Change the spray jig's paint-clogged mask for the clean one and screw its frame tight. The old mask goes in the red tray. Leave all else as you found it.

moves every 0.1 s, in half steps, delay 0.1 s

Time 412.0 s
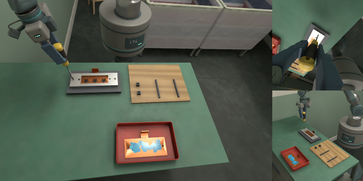C559 R439610347520598498466509594030e470503421

R499504502498500499500
hold
R501500503
hold
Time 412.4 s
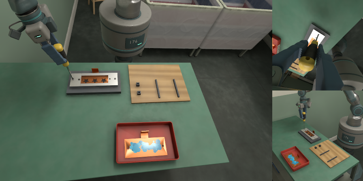C559 R439611347521598498466510594030e469503421

hold
R506500507502534501500
R515502510502582501500
R520504510499612502500
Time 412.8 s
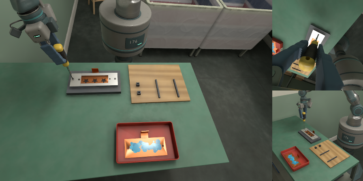C559 R440611347520598494483509598030e470503422

R520502506502618500500
R518502500504616497500
R516502496502610495500
R515502493501606494500
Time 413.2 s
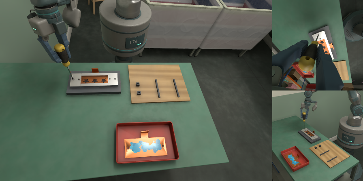C559 R443611347506598480563512577030e477496429

R511502492501602496500
R510502492501594496500
R507502494500570496500
R505502497497548495500
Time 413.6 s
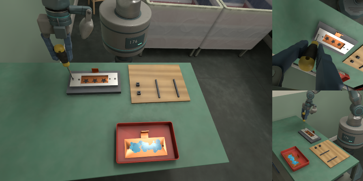C559 R445611345492598481598512518030e482495430

R503502496499538496500
R502502496498536496500
R502502496498536496500
R504502498498536496500
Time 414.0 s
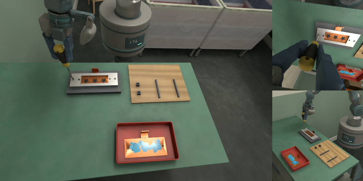C559 R445611344488598483599511492030e483495429

R504502498498536496500
R502502498497536496500
R501496504500494500500
hold
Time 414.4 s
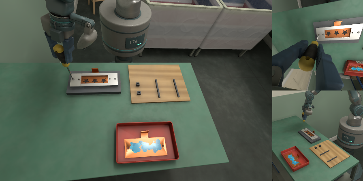C559 R445611343484598486595511471030e483496427

hold
hold
hold
R500480502
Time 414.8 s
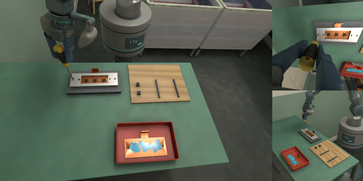C559 R445611343485598485597511479030e483495428

R503466504500496500500
R514468508500482500500
R525480512500464500500
R536490515500444500500
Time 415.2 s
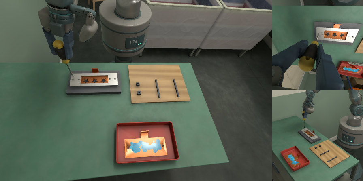C559 R447606344487598484599511489030e484494430

R547494518500430498500
R555496520500416498500
R559496521498404498500
R558496521499400497500
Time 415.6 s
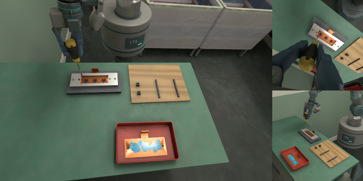C559 R457605347498598479589511543030e487491436

R558496517501400498500
R557496515501398499500
R557498513500398497500
R555496509501398497500
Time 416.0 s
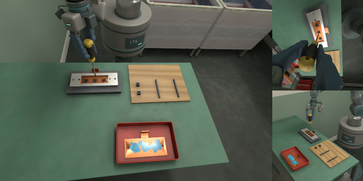C559 R470605351513598484535510593030e488491437

R555496507501400498500
R552496505500408498500
R546496504500420500500
R537496503500436500500
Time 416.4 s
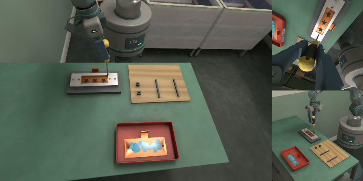C559 R481605351521598498465509593030e489493432

R530500503500450500500
R518506502498470499500
R510510503498486499500
R502508504
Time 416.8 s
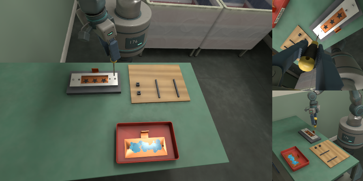C559 R487606351520598505438509578030e491494429

R500502503
hold
R500496503500500500500
R500498503
R502502501
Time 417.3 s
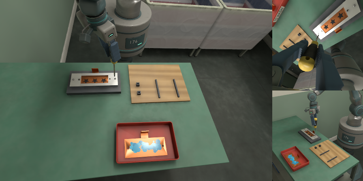C559 R487607351520598505437509577030e491494428

R504504498501500498500
R504506498
R501508498
R502506501
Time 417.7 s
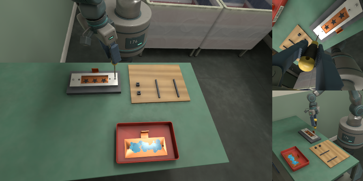C559 R487609351521598506437509577030e491495426

R500506503
R500508503
R500508503
R500496503
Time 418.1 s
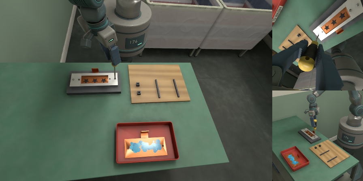C559 R487611351521598505437509577030e490496425

hold
hold
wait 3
R502498504500508500500
R508502512499550502500
